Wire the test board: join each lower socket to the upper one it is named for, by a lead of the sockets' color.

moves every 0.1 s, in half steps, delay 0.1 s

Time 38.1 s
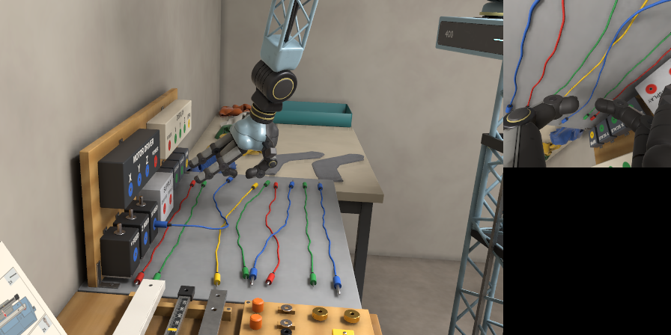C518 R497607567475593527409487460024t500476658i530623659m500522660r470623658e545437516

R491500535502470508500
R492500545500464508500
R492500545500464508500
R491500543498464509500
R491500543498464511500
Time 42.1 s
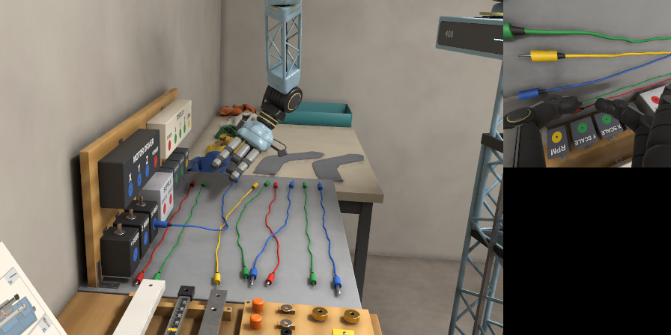C518 R490621610448584483480469407024t500476658i530623659m500522660r470623658e527466562

R505496511508536490500
R504496509506536490500
R504496509506536490500
R503496512506536490500
R503496512506536488500e506480480
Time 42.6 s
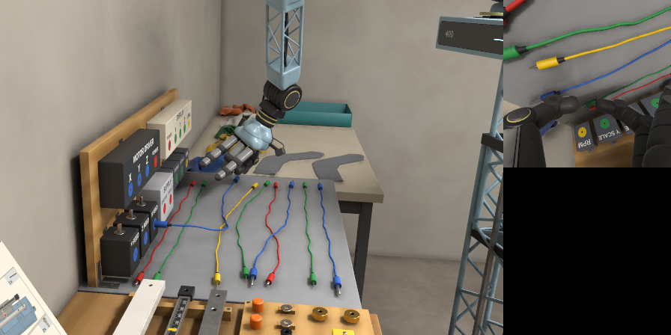C518 R491621613453588505448477418024t500476658i530623659m500522660r470623658e529460555

R502498510504536489500e505478487
R502496510504536489500e505474497
R502496510502536489500e505474511
R503496512502534489500e503476524
R501496512499534488500e503474532
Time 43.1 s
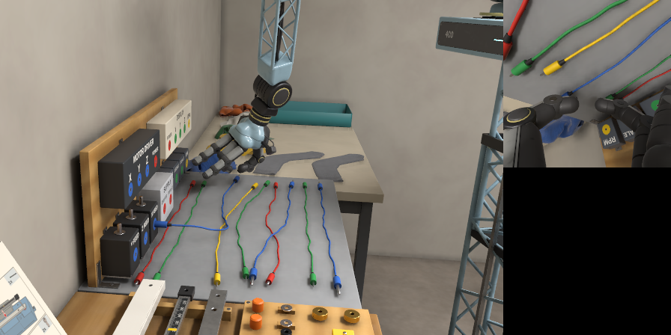C518 R492620617466592521422485440024t500476658i530623659m500522660r470623658e530453553

R503498512499536488500e503474542
R502496510499536488500
R502496510497536488500
R501496512496536491500
R503496512496536491500
